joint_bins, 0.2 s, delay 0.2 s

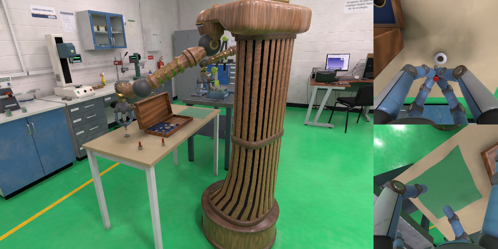R joints 47 90 -111 106 84 -70 25, 647 -231 201, 0 -1 -100, 82 58 0, 60, tips 0 -40 179, 146 0 157, 0 40 179, -146 0 158. L joints 71 62 -89 80 61 -85 -13, 665 573 95, 1 1 -100, -93 38 -1, 8, tips 0 13 178, 13 0 175, 0 -14 179, -15 0 175. Torso joints 466. Base. Camera -815 1125 641, 74 -57 -35, -62 -78 -4

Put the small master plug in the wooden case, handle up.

128 128 128 128 128 128 128 78 128 128 128 128 128 128 128 128 128 128 128 128 149 124 117 159 123 121 139 0 128 128 128 128 128 128 128 128 128 128 128 128 128 128 128 128
